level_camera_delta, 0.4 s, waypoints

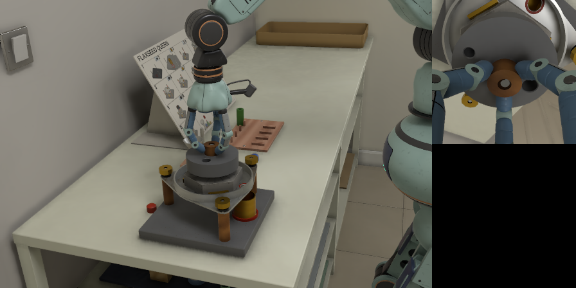R -30 456 1001, 0 100 0, -30 0 -95, 26, tips 0 -21 146, 17 11 146, -19 11 146. Base. Camera 647, -2 41 91, 100 5 0

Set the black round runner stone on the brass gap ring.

R501508501500500500485t500525487i471483479m529484480 B500500500
